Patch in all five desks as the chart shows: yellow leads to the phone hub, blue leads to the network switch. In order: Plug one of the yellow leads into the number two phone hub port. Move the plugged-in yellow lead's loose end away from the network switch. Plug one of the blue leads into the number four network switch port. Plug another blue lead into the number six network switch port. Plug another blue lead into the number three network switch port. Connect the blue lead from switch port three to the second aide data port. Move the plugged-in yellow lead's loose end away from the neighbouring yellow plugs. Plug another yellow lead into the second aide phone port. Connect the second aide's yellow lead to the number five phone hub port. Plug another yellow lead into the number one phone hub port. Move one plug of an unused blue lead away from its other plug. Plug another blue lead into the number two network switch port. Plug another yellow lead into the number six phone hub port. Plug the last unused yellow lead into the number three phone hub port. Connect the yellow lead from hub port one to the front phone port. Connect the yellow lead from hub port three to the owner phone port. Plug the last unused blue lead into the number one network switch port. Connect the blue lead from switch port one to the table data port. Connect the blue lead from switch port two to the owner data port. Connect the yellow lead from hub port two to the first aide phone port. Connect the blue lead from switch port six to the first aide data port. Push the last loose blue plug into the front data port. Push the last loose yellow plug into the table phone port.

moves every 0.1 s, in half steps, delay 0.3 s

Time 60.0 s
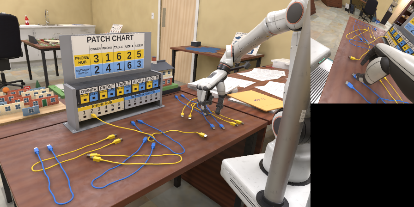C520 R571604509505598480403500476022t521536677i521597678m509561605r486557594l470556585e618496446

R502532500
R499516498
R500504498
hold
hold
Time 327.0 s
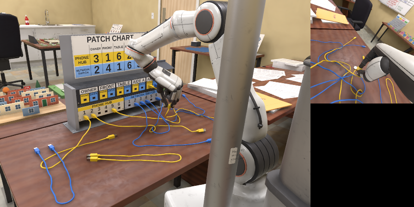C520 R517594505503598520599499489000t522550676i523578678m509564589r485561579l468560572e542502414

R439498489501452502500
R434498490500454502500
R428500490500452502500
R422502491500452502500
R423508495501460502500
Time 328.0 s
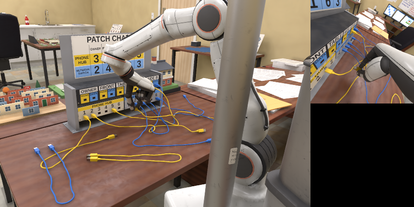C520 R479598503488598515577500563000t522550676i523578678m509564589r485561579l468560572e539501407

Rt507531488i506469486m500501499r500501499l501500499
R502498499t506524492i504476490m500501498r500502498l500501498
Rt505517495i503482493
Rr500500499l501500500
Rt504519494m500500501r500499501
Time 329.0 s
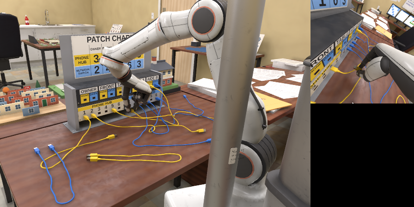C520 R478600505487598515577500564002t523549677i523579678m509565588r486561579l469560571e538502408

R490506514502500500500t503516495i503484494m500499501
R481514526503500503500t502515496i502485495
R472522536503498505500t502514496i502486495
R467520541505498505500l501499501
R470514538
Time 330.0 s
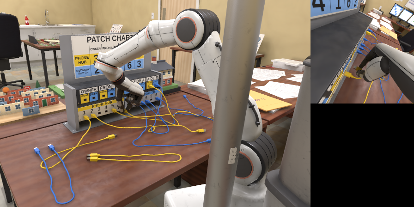C520 R468605517484597518577500564001t523549677i523578678m509564589r486561579l469559572e528508417

R500498498
hold
hold
hold
R500498502
R497498505
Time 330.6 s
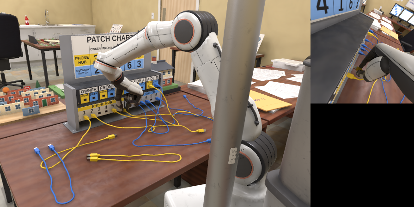C520 R467605518484597519577500564002t523548677i523579678m509564588r486561579l469559572e528509418

R494498507
R497498505
R499498504
R497498503
R497498503
R500498502
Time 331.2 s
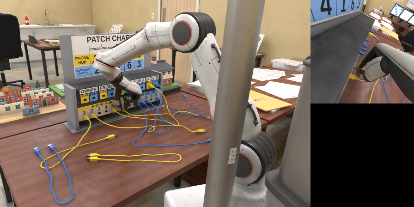C520 R466605520484597518577500564002t523548677i523579678m509564588r486561579l469559572e527510419

Rt502512497i502488496m500500501
Rt502515496i502486495
Rt502517495i502483494
Rt503519494i503481493
Rt504522493i504478492
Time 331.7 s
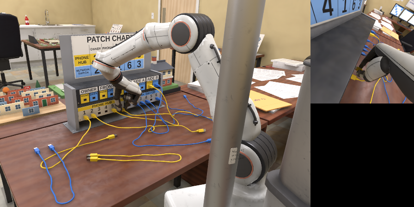C520 R465605520484597518577500564002t522548677i523579678m509564589r486561579l469559572e526510419

R500498502t504523492i504477491
R500498502500502502500
hold
hold
R502498499502498500500
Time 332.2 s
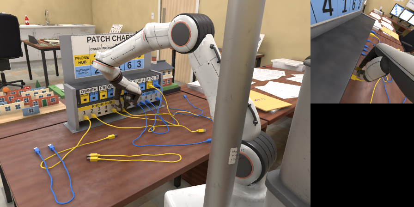C520 R465605521484597518577501564001t522549677i523578678m509564589r486561579l469559572e526511420

R505498497
R506498493
R508498492t503517495i503484494m500500499
R509496490t502510497i502490496
R508496492i502489496
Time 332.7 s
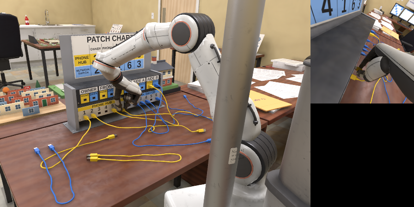C520 R466606520484597519577501564001t522549677i523578678m509564589r486561579l469559572e527510419

hold
Rt502511497
R502498499
hold
hold
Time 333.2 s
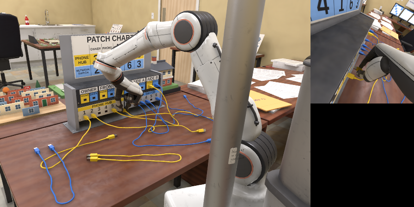C520 R467605519484597519577501564002t523548677i523579678m509564588r486561579l469559572e528509418

R498496500500504500500
R496494499500506500500
R496494501500504500500
R497496503
R497498505
R499500506
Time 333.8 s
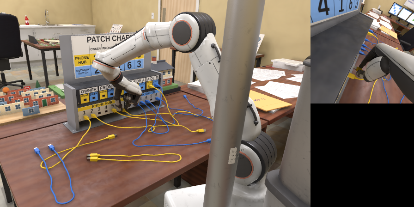C520 R466605519484597519579501562002t523548677i523579678m509564588r486561579l469559572e527510418

R499498504
hold
hold
hold
R500498502500504500500t502514496i502487495m500500501
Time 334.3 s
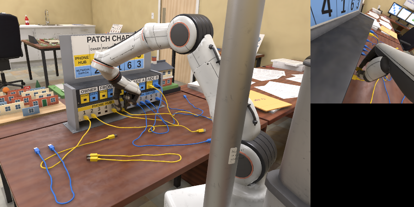C520 R465605520484597519579501562002t523548677i523579678m509564588r486561579l469559572e526511420

R497498505500508500500t502515496i502486495
R495498505500508500500
R497498503501506502500
R502498500512504511500t504518495i503483494
R505500495520500517500t504516496i503484495m500500499
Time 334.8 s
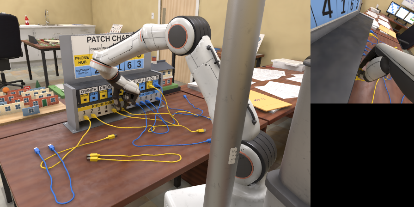C520 R464605521485597520581501558002t521548677i523579678m510564589r486561579l469559572e524513421

R506498493515500514500t504515496i502486495
R503498495507500506500t504517495i503483494
Rt503520493i503480492
Rt503518495i503483494
Rt503514496i502486495
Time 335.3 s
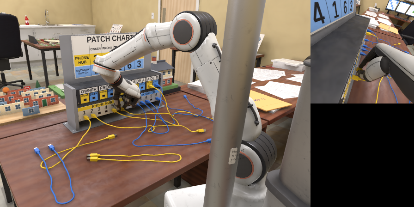C520 R464605521477592530582502558001t522549677i523579678m510564588r486561579l469559572e527509417

Rt502514496
hold
hold
hold
R504496499t501508498i501492497
R507496498t500501500i500499500
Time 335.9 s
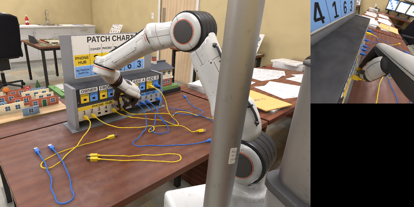C520 R464605521477592530582502558001t522549677i523579678m510564588r486561579l469559572e527509417

Rt500499500i500501500
Rt500499500i500502500
R507502496500498500500t501498500i500502500
R511504490500494500500t501498500i500503500
R511504488500494500500t500494499i499508499m500500503r500499502l500499502
R511504490500494498500t499494499m500498510r500497509l501497508
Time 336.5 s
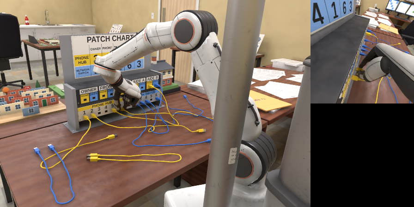C520 R464605521477592530582502558005t522546677i523581679m510564588r486561579l469559572e528508417

R511504490500492498500i499505500m500499507r500498506l500499506
R511504490500492500500t499501500m499499510r500496506l501499504
Rm499500507r500497505l501498504
Rt499503500m499500507l502498504
R502498499r500500503l501499505
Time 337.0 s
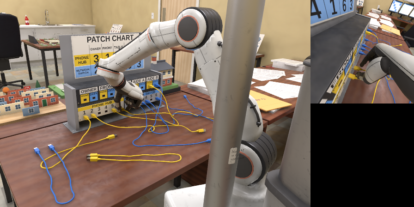C520 R467607518475593528577501564013t522541676i522589678m510562597r486558586l469557578e531506414

Rm500500503r500501502
Rt500502500i500496500r500501503
Rt500504500i500494500
Rt500504500i500494500
Rt500504500i500494500
